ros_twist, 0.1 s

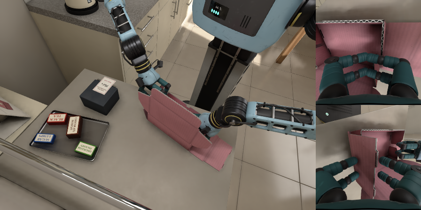R 346 -80 101, -3 55 -83, -4 83 56, 40, tips 19 -28 112, 19 28 112, -19 28 112, -19 -28 113. L 340 105 46, 9 -35 -93, -3 93 -35, 0, tips 18 3 105, 19 -6 109, -19 -6 109, -19 3 105. Base. Camera 696 184 666, -46 -35 -81, -66 75 5

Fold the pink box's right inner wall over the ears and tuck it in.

right_twist: {linear: {x: 0.010, y: -0.149, z: -0.056}, angular: {x: 0.00, y: 0.00, z: 0.00}}
right_gripper: {position: 0.040}
right_thumb: {thumb_x: 0.000, thumb_y: 0.000, thumb_z: 0.000}
right_index: {index_x: 0.000, index_y: 0.000, index_z: 0.000}
right_middle: {middle_x: 0.000, middle_y: 0.000, middle_z: 0.000}
right_ring: {ring_x: 0.000, ring_y: 0.000, ring_z: 0.000}
left_twist: {linear: {x: 0.001, y: 0.003, z: -0.001}, angular: {x: 0.00, y: 0.00, z: 0.00}}
left_gripper: {position: 0.001}
left_thumb: {thumb_x: 0.000, thumb_y: 0.000, thumb_z: 0.000}
left_index: {index_x: 0.000, index_y: 0.000, index_z: 0.000}
left_middle: {middle_x: 0.000, middle_y: 0.000, middle_z: 0.000}
left_ring: {ring_x: 0.000, ring_y: 0.000, ring_z: 0.000}
cmd_vel: {linear: {x: 0.000, y: 0.000}, angular: {z: 0.00}}
